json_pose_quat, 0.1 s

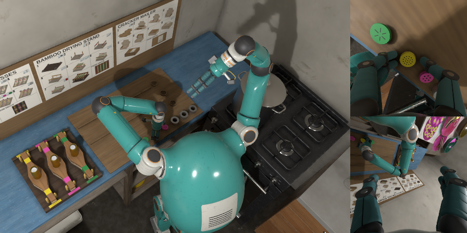R 182 37 636, 0 67 -75, -64 58 51, 126, tips 0 -75 146, 12 74 147, -12 74 147. L 350 83 27, -1 1 -100, 89 -46 -1, 48, tips 0 33 145, 12 -32 147, -12 -32 147. Base. Camera -459 524 1600, 46 -31 -83, -37 -92 13
{"right": {"position": [0.182, 0.037, 0.636], "rotation": [0.122, -0.317, 0.879, 0.334], "gripper": 0.126, "thumb": [0.000, -0.075, 0.146], "index": [0.012, 0.074, 0.147], "middle": [-0.012, 0.074, 0.147]}, "left": {"position": [0.350, 0.083, 0.027], "rotation": [0.005, -0.855, -0.518, 0.002], "gripper": 0.048, "thumb": [0.000, 0.033, 0.145], "index": [0.012, -0.032, 0.147], "middle": [-0.012, -0.032, 0.147]}, "base": [0.000, 0.000, 0.000]}

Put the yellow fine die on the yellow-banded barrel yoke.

{"left": {"rotation": [0.005, -0.856, -0.517, 0.002], "thumb": [0.000, 0.034, 0.145]}}
